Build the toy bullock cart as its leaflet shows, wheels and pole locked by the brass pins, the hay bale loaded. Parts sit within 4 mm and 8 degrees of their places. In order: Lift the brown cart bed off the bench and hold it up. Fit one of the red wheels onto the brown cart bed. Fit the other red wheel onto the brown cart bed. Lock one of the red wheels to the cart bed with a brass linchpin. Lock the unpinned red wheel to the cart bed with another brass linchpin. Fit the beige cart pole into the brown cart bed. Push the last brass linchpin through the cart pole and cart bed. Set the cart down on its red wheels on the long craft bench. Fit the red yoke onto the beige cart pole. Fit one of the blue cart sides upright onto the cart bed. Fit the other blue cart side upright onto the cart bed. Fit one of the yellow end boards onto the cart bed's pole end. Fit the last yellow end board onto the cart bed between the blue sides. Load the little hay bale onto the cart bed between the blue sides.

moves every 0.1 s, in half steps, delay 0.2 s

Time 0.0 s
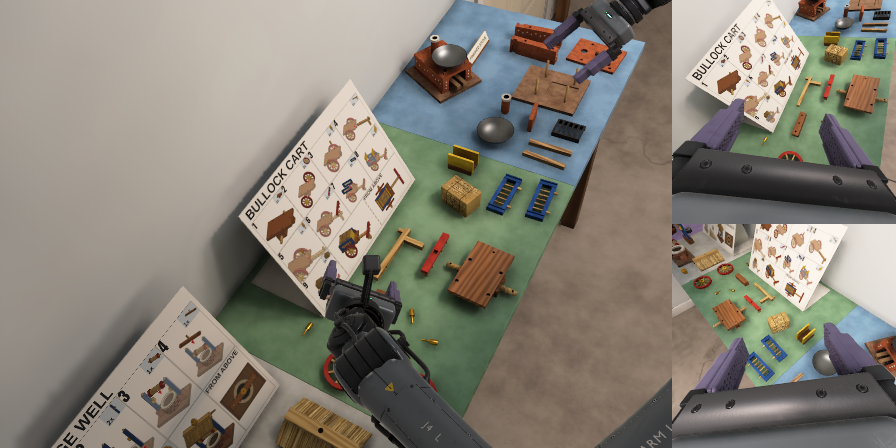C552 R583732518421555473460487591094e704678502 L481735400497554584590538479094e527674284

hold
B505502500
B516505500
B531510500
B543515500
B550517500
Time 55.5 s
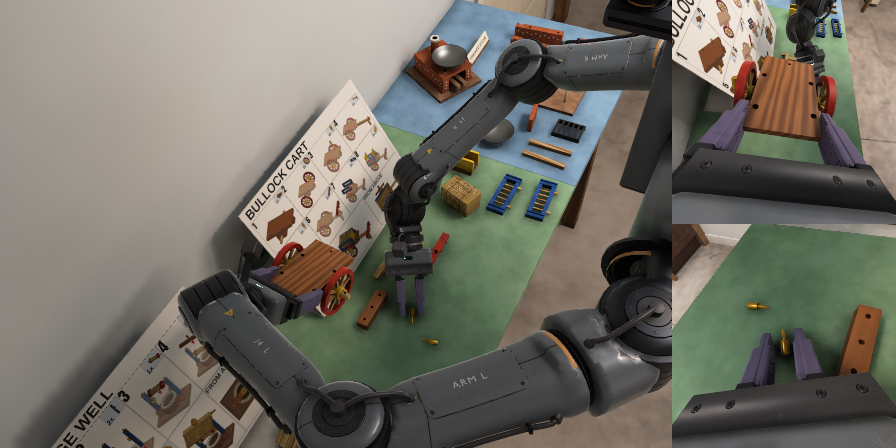C552 R501807422501564423400500499024e560710489 L452744404542566562583500445084e481674311

hold
hold
hold
R500484498502500500500 L509506509
R502466500504500502500 L521514521
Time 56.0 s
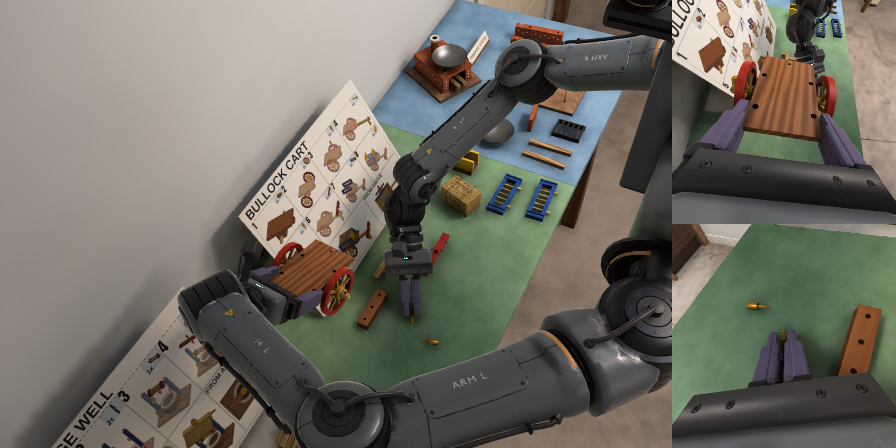C552 R501807422501564423400500499009e560710488 L452744404542566562583500445084e481674311

R503460508513496509500 L530520534
R509464519525492514500 L535522543
R512464523531492516500 L539526545
R518464527531492518500 L543528547
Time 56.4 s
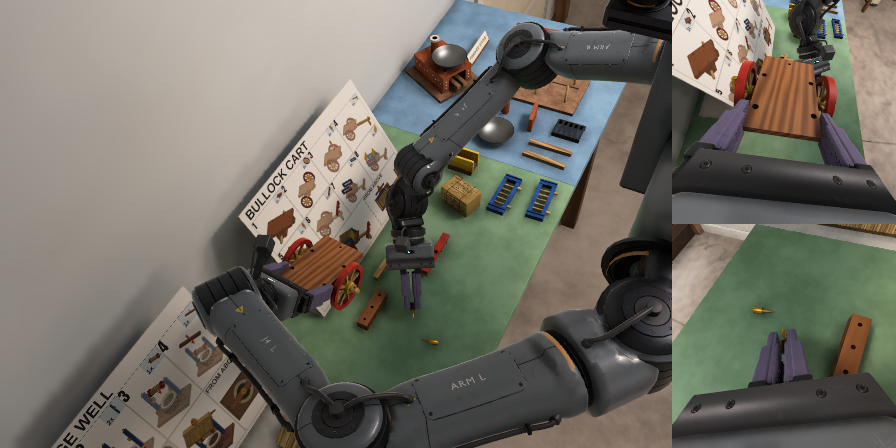C552 R502800423499570429400496497009e561704493 L457747409542566562583500444084e481677311

R522464532531492516500 L545528549
R524462536531492516500 L543528549
R525462538531490518500 L543528549
R527464540531490518500 L543528549
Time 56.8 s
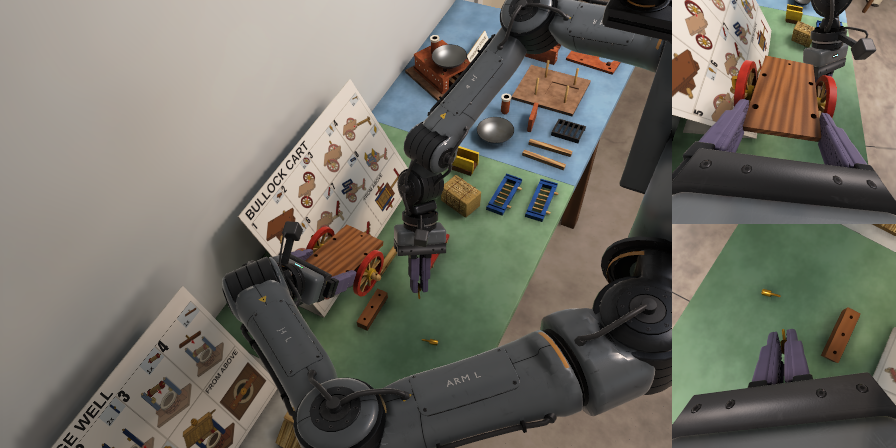C552 R506792429493584447402484489009e562691500 L467754420542566562583500445084e480681315

R527466542531492516500 L545530549
R527466542531492516500 L543530549
R529466544531492516500 L543528549
R531470544531492518500 L543528549
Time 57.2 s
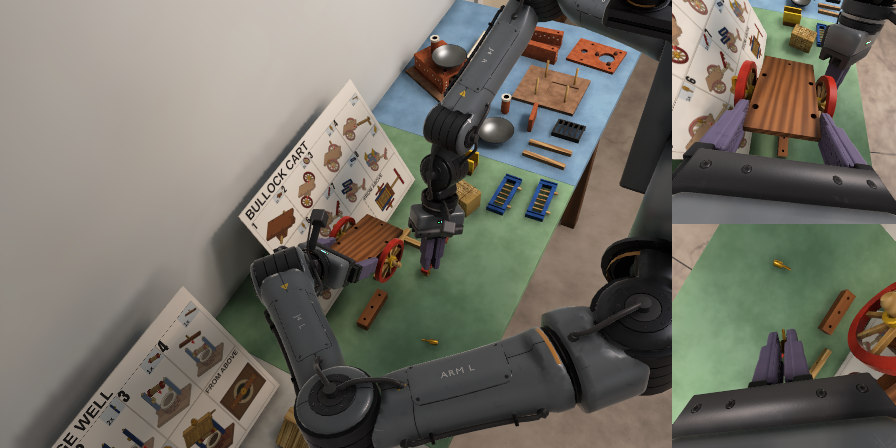C552 R512784438483593468406475477009e565678505 L477761431542566562583500445084e479686321

R529472542531492518500e506454500 L543528549
R527474540533492516500 L543528549
R523478540533492516500 L543528549
R523484538531492518500 L543530547
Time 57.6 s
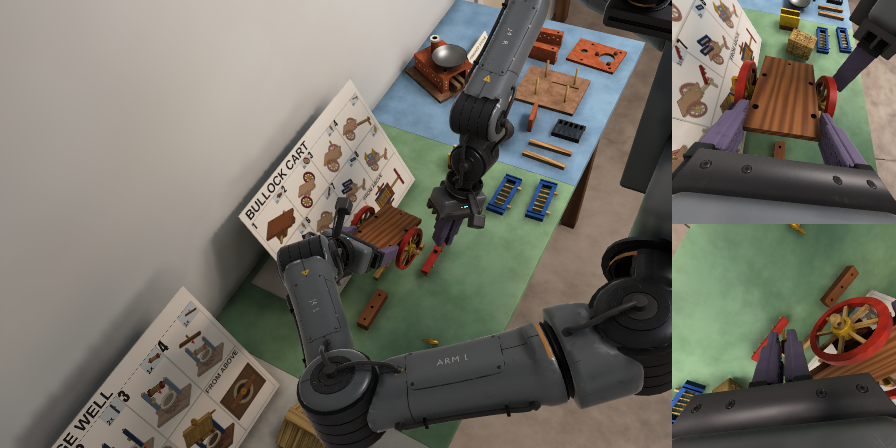C552 R519777448472595489412469465009e568667508 L486767442542566562583500444084e479692329

R522486534531492518500e491492489 L543528547
R520490531531492516500e489510491 L541526545
R514496525533492518500e475520480 L535524541
R513502521533492518500e468528472 L530520534
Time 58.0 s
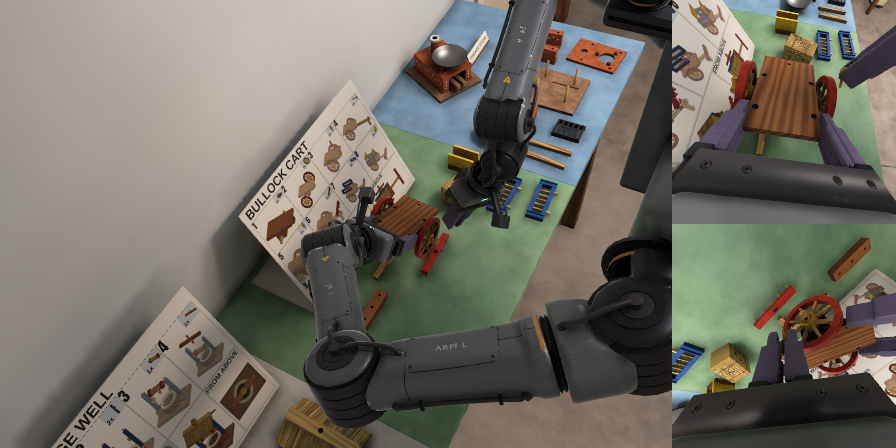C552 R524774456459591509419468452009e568662506 L496774452542566562583500444084e480697338

R507506515529492516500e464540469 L524516528
R503510510525494514500e460546463 L519512521
R498518502515496509500 L511506513
R494526494 L504502504
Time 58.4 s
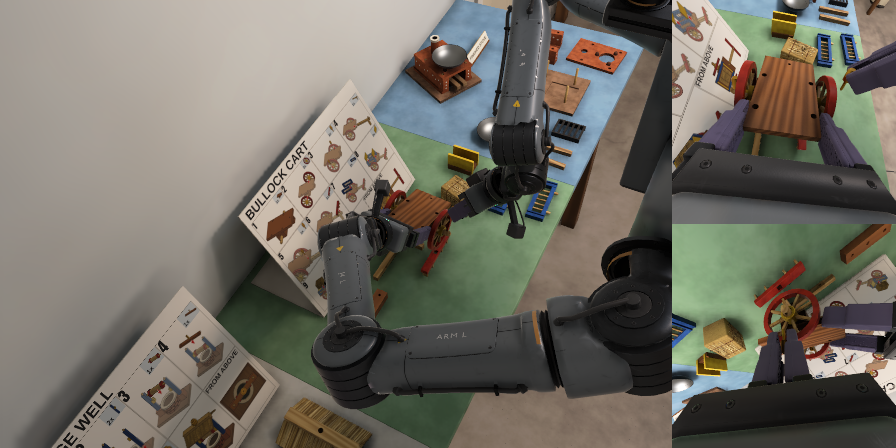C552 R526774460447581526426471440009e562668501 L502778460542566562583500444084e481701346

R494518498502500500500
R498508500
hold
hold
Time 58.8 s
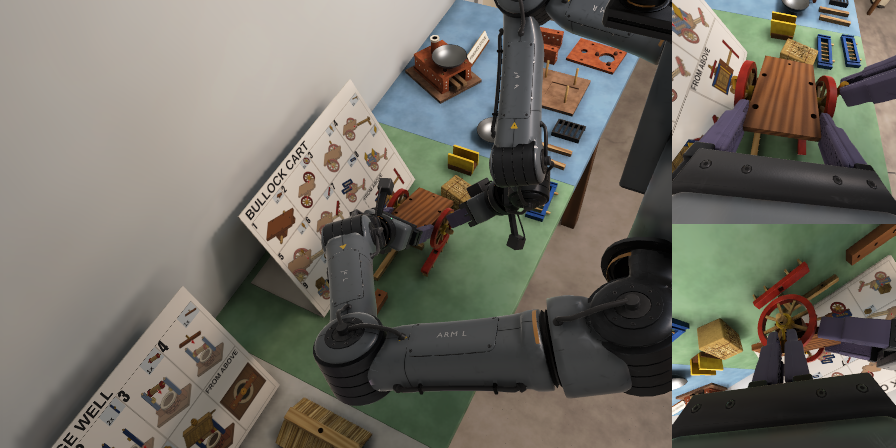C552 R525778459444578529427472437009e557674496 L503779461542566562583500445084e482703348

R500506498
R498514498
R498514498e502516504
R498510496e507518511
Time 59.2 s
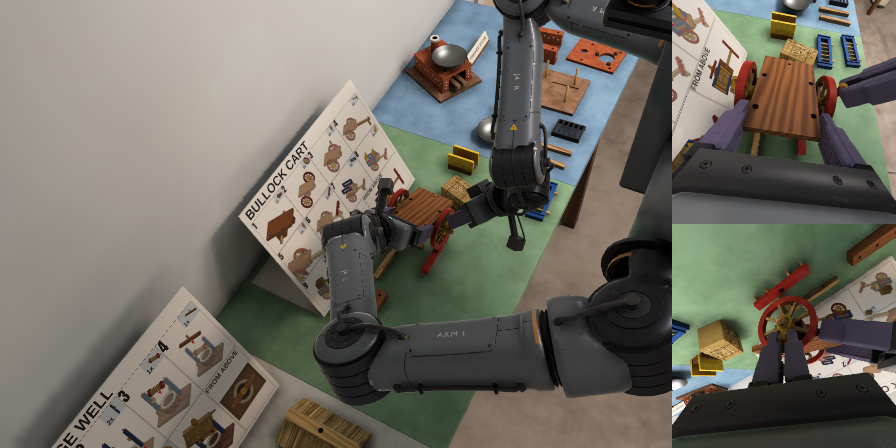C552 R525779459445578529427472437009e557675496 L503779461542566562583500445084e482703348

R498506498e509518513
R498506500e507518513
Re505512508
hold
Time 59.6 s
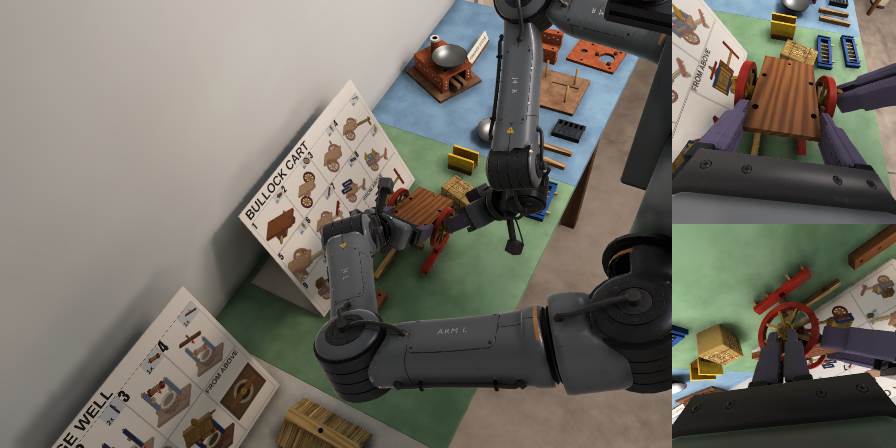C552 R525782459445578529427472437009e558678497 L503779461542566562583500445084e482701348

hold
hold
R502500498
hold
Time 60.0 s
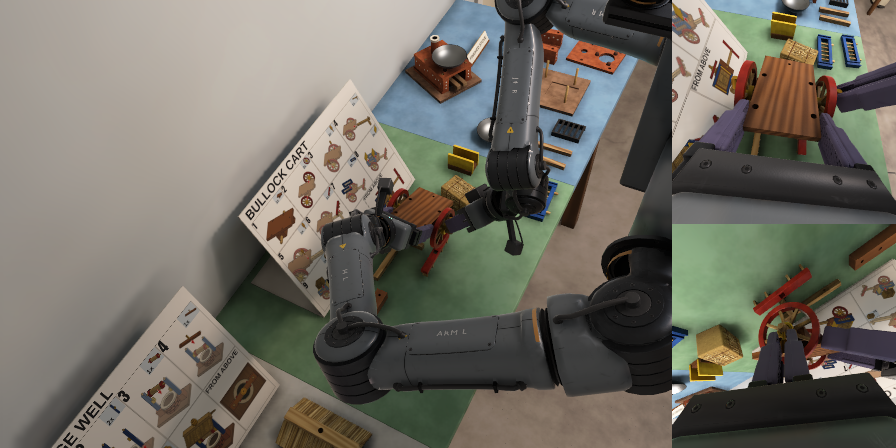C552 R525782459445578529427472437009e559680498 L503779461542566562583500445084e482702348

R500502500
R496512498
R494518496
R496512496
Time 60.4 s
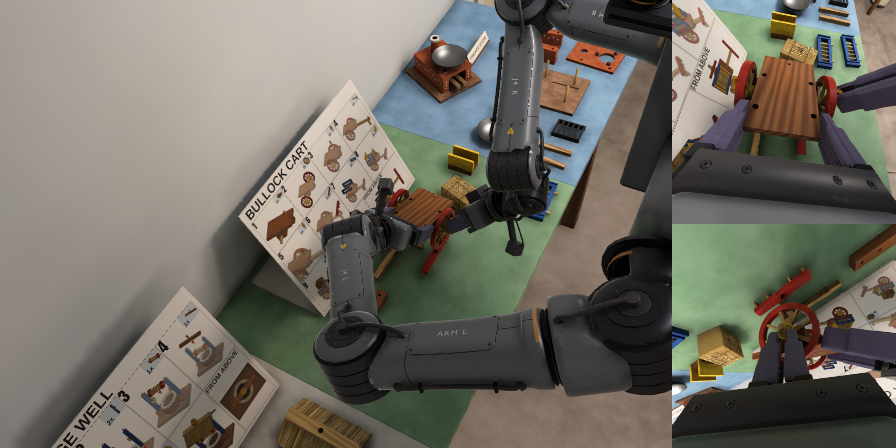C552 R525782459445578529427472437009e559680498 L503779461542566562583500445084e482702348

hold
hold
R500500500500500500511
hold
hold
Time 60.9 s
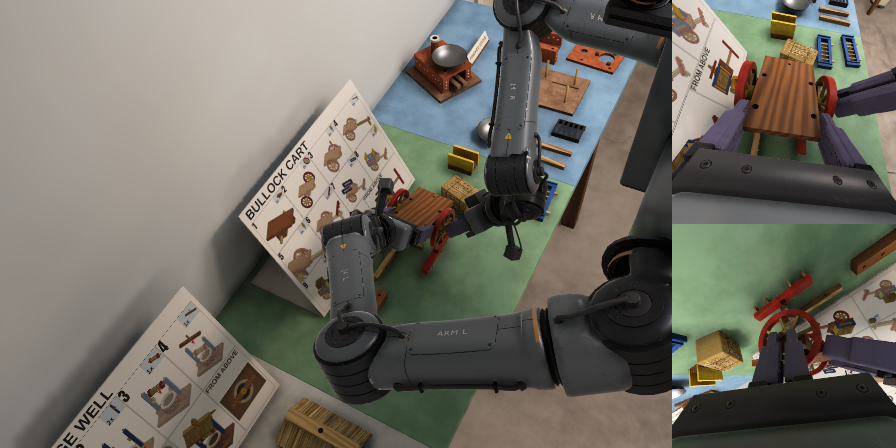C552 R524784458445578529427472437009e558682497 L503779461542566562583500445084e482702348

hold
hold
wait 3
R506482500496500498500 L498498498502500498500
R514464499492504497511 L495496492
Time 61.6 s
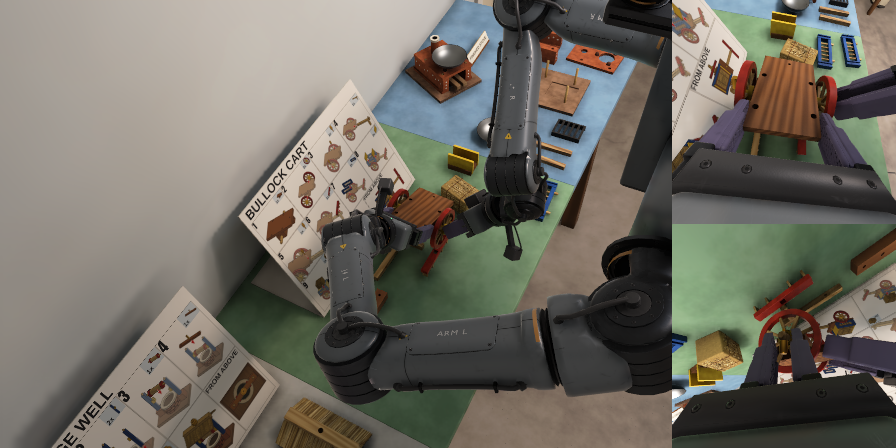C552 R524784458445578529427472437020e558682497 L503779461542566562583500445084e482702348

R514458501484510497500 L485492483500498494500
R508460499474514494500 L478490470501496490500
R502464500470516492500 L469488460501496488500
R500468500468516492500 L465486452501494488500
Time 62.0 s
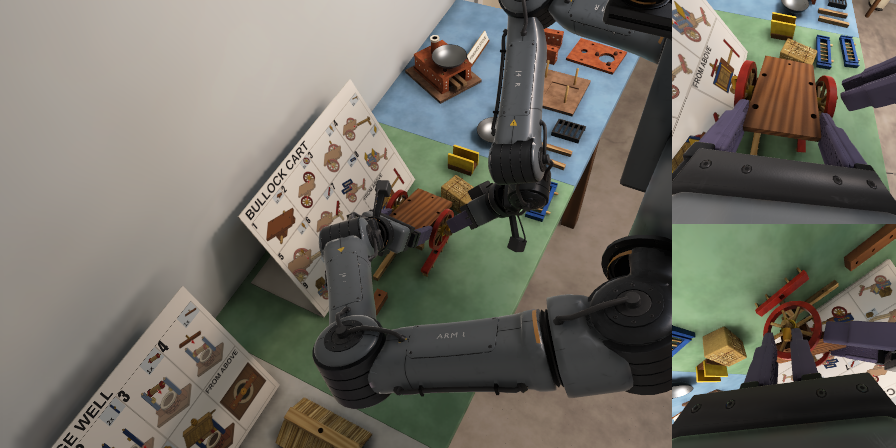C552 R527778457447581525425469442020e561677501 L502778459543565563584498445084e482702346

R496476500468516494500 L460482445501494486500
R492482501468518494500 L460482443501494486500
R488488503468518492500 L458482445501494486500
R484494503468516494500 L458484445501494486500
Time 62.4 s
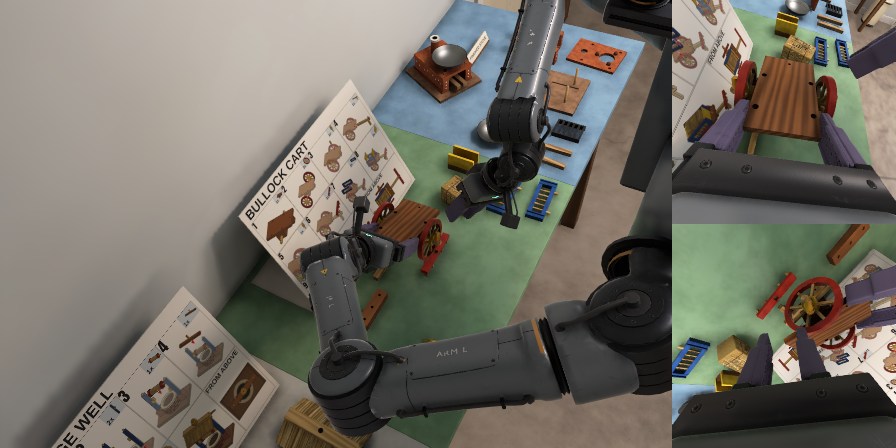C552 R527771458454588512417462460031e574671513 L494775448546561565585491449084e481701336

R482500505468516494500 L458484445501494486500
R480504505468516492500 L460484445501496486500
R476510504468518492500 L458482445501496486500
R474514504468518494500 L458482445501494486500
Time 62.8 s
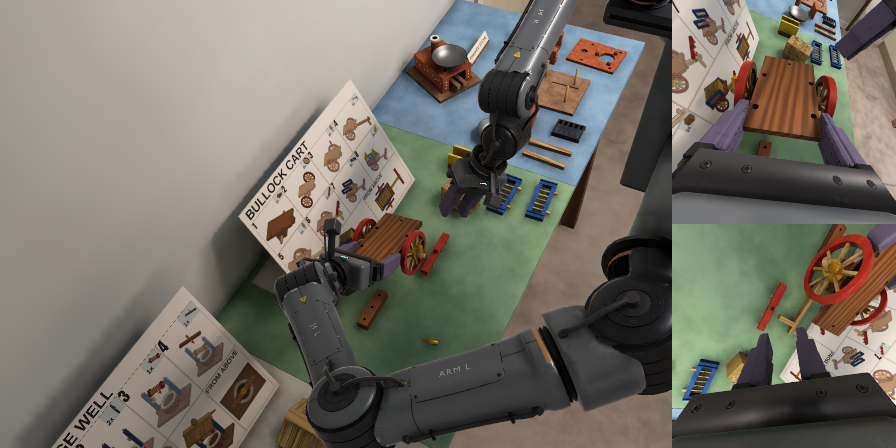C552 R524770458459591496411459481031e585672519 L485772436549556567586482453084e481698325

R472518506468516494500 L458484445501494486500
R470522506468516494500 L458484445501494486500
R468524506468518494500 L458482445501494488500
R468528506468518492500 L458482443499494488500
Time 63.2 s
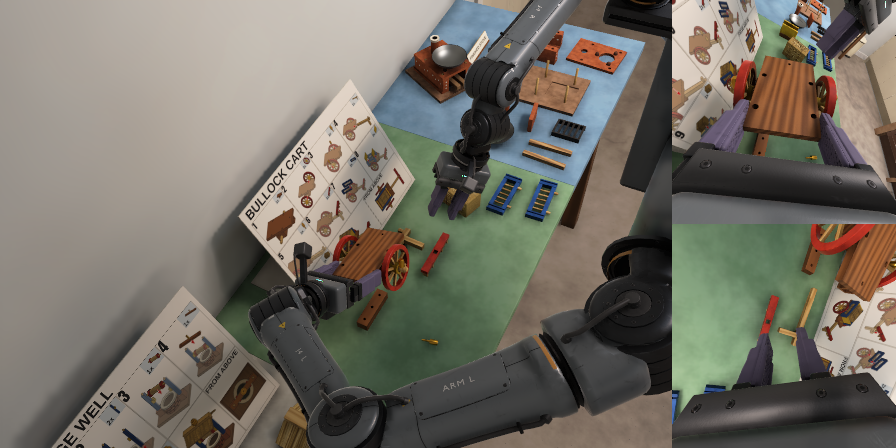C552 R518773459463590479407463503031e591677522 L476768423552551569586473456084e482696318

R466532506468516492500 L460484445501494486500
R463532508468516494500 L458484445501494486500
R463536508468518494500 L458484445501494486500
R464538506470518494500 L460484447501494486500
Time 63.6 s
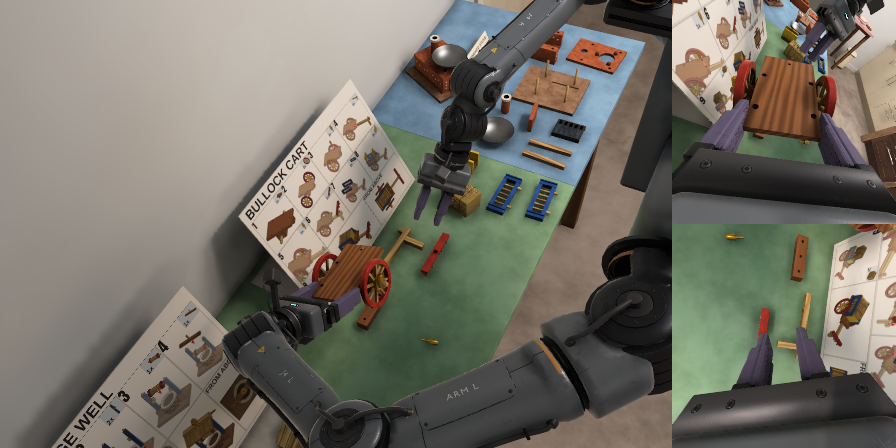C552 R510779461464585462407471523031e592684522 L466765411553546571584464460084e482694313

R464538506470516494500 L461484449501496488500
R463538508468516494500 L465486454501496488500
R466538506470516494500 L470488464501496490500
R472536506474516494500 L476490470501496492500
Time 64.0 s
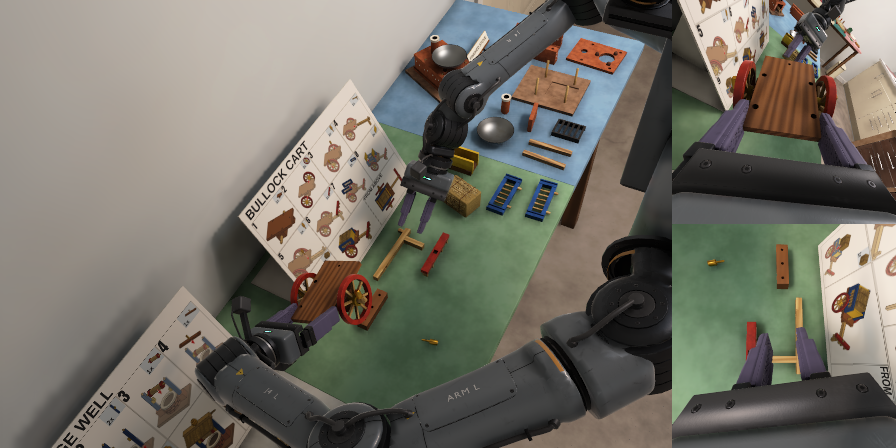C552 R502787462463577448410484541031e590694519 L457761399554540574582456463084e482691312

R476528504478512496500 L483492479500498494500
R482522503484510497500 L489494485500498496500
R490510501492506497500
L498500498500500498500
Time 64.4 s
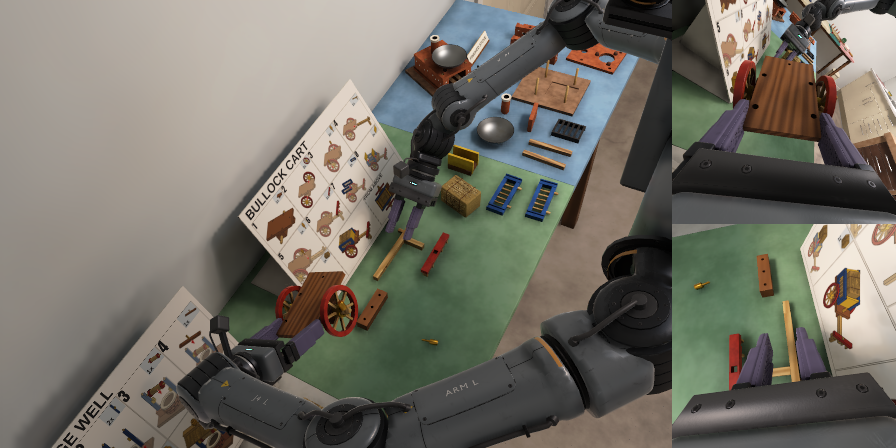C552 R496795463460566437415497552031e587704515 L452759392555537575580451466084e482690313

hold
hold
hold
R494518494500498500500
